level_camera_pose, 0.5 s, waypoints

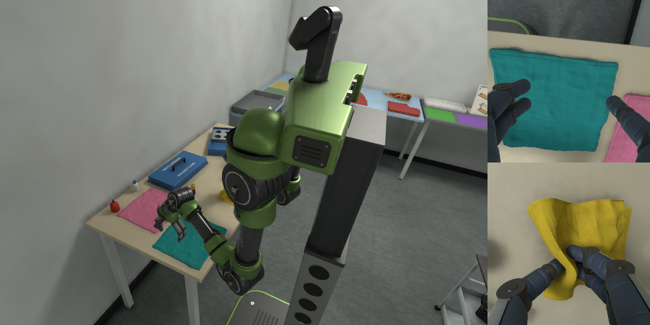R -1 966 1187, -5 99 -10, -43 -11 -90, 0, tips 0 -8 146, 12 6 148, -12 7 147. L -257 894 773, 0 100 0, -91 0 42, 84, tips 0 51 146, 12 -50 147, -12 -50 147. Base. Camera 1014, 3 56 83, 100 -6 0
R500741547495599490457489410000t500500500i500500500m500500500 L436724443500600500409500542084t500500500i500500500m500500500 B500500500

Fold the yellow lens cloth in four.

R500730546498600495457495410000t500532480i500475486m500475486 L436724443500600500409500542085t500501500
